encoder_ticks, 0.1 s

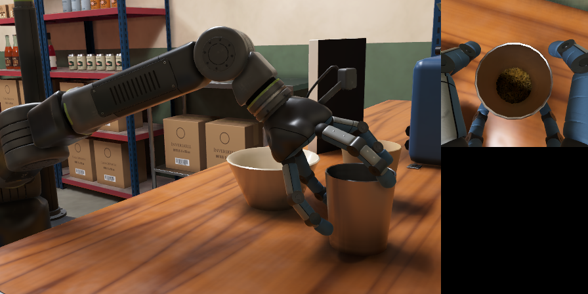R joints 38 67 95 47 101 -65 -41, 792 -89 1093, 69 10 -72, -40 -77 -49, 120, tips 0 -68 146, 68 0 147, 0 68 147, -68 0 147. Camera 901 -701 1294, -44 87 -22, 90 44 -3
2477,2806,3128,2580,3199,1305,1586,120,0,-68,146,68,0,147,0,68,147,-68,0,147

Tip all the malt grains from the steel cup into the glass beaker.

2484,2811,3126,2594,3197,1312,1592,121,0,-69,147,69,0,147,0,69,147,-69,0,147
